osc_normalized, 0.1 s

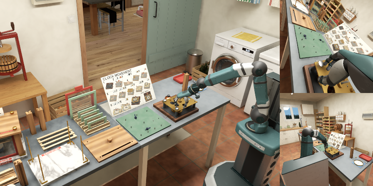R 419 -382 114, 2 -1 -100, 66 -75 2, 35, tips 15 23 125, 23 78 126, 4 68 125. Base. Camera 1504 781 1186, -45 -72 -53, -86 52 3

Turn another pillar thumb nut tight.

[0.007, 0.011, 0.003, 0.000, 0.000, 0.000, 0.39, 0.000, 0.000, 0.000, -0.007, -0.010, -0.001, -0.002, 0.023, 0.008, 0.000, 0.000, 0.000]
